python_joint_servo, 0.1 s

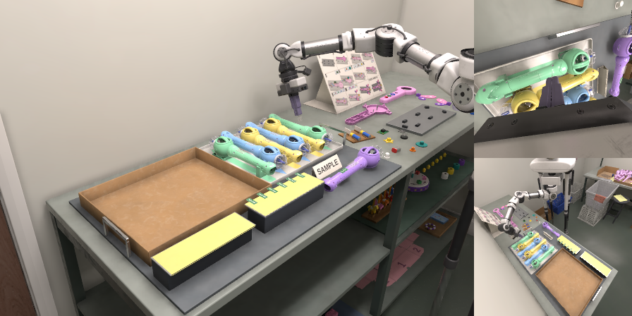R joints 54 104 -109 66 -55 97 129, 758 -202 113, -33 20 -92, -79 48 39, 0. Torso joints 670. Base. Camera 579 1234 663, 25 -85 -46, -96 -28 0
arm.servo_j([0.937, 1.817, -1.906, 1.157, -0.960, 1.688, 2.248])
arm.gripper.move(0.000)
torso.move(0.670)
base.move(0.000, 0.000, 0.000)

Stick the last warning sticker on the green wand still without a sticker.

arm.servo_j([0.937, 1.813, -1.908, 1.157, -0.963, 1.684, 2.248])
